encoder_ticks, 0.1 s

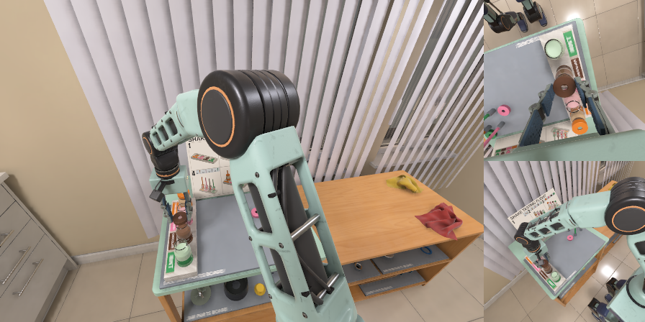R joints -19 30 13 94 -7 57 35, 485 251 170, 0 0 -100, 1 100 0, 48. Torso joints 384. Base. Camera 7 120 699, 81 -14 -57, -17 -99 0
1829,2393,2193,3113,1964,2695,2444,48,384,0,0,2048

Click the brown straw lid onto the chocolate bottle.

1826,2406,2190,3123,1960,2672,2447,37,384,0,0,2048
